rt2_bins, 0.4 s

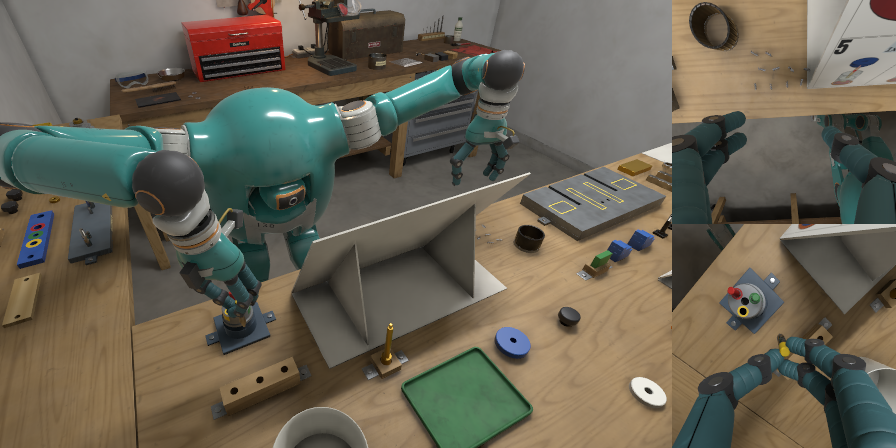R 530 -148 157, -6 13 -99, 59 80 7, 0, tips 0 -9 144, 12 10 148, -12 1 144. L 338 425 159, -1 -1 -100, 0 -100 1, 74, tips 0 46 145, 12 -45 146, -12 -45 146. Base. Camera 930 -119 603, -74 25 -62, 33 94 -1

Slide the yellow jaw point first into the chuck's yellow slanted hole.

0 93 102 123 145 140 94 255 128 128 128 128 128 127 128 128 128 128 128 128 128 128 128 105 128 128 128 128 128 128 128 128 128 128 128 128
